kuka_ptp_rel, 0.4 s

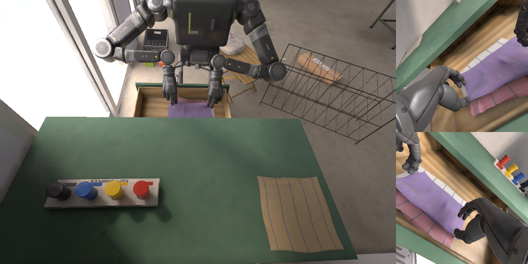R joints 55 54 -90 144 12 -87 87, 322 -148 750, 1 2 -100, 100 7 1, 30, tips 15 24 124, 24 69 125, 6 69 126, -10 40 66, -21 39 59. L joints 55 32 -87 134 13 -99 88, 339 53 749, 1 -2 -100, -100 7 -1, 30, tips 15 -24 124, 24 -69 126, 6 -69 125, -10 -40 66, -22 -39 60. Torso joints 220. Base. Camera 1052 -80 1529, -55 6 -83, 3 100 6

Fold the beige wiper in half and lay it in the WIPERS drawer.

R: PTP_REL {A1 7.51, A2 -0.94, A3 6.82, A4 -1.04, A5 13.01, A6 -1.59, A7 -3.87}
R: GRIP(30.0)
L: PTP_REL {A1 5.89, A2 -0.25, A3 6.53, A4 1.62, A5 9.76, A6 -3.34, A7 -2.40}
L: GRIP(30.3)
SET_torso({t1 -1.2})
